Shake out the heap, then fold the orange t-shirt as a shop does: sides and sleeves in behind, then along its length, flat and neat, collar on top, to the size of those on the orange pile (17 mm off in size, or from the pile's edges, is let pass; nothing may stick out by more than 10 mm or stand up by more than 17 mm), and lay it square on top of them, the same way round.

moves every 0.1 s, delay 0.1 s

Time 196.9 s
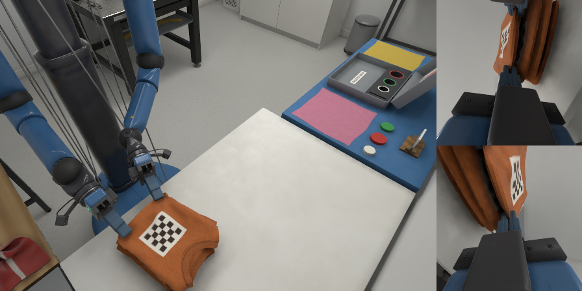C549 R443664319572537442531407479007e344626408 L459665345550519416483598512005e438629470

R499498501 L500496501
hold
hold
hold
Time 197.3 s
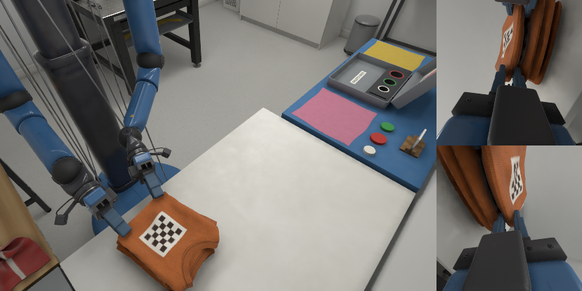C549 R443664319572537442531407479022e344626408 L459664345550519416483598511021e438629470

R500500500 L499501500
R497500502 L496501502
R494499505500500501500 L493501505
R490499507501500502500 L489500508501500502500
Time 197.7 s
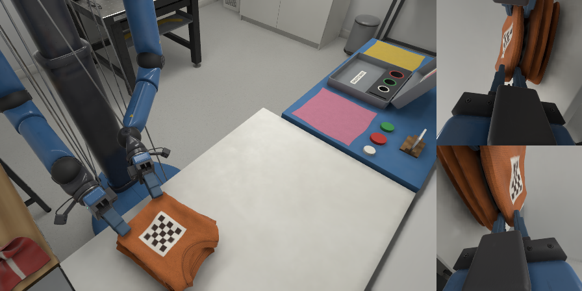C549 R442664319572537442531407479022e344625408 L458664345550519416483598511021e438629470

R487499509502500502500 L486500510502500503500
R486496509502500503500 L487497509504500505500
R488494508504500506500 L489494508506500508500
R493493505506500508500 L493492505507498510500
